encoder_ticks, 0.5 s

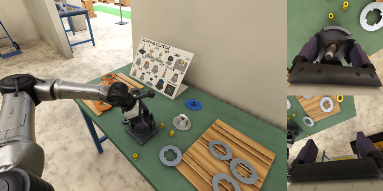R joints 129 7 -104 66 -52 99 -123, 533 0 436, 0 0 -100, 0 -100 0, 94. L joints 95 95 -102 126 -103 52 1, 417 433 125, 51 -19 -84, -52 -85 -12, 81. Torso joints 305. Base. Camera 203 72 613, 39 65 -65, 86 -52 0
3510,2132,866,2798,1457,3171,646,94,3125,3129,885,3487,882,2641,2062,81,305,0,0,2048

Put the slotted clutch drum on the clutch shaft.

3510,2129,866,2793,1456,3171,644,94,3124,3126,891,3452,942,2640,2016,94,306,0,0,2048
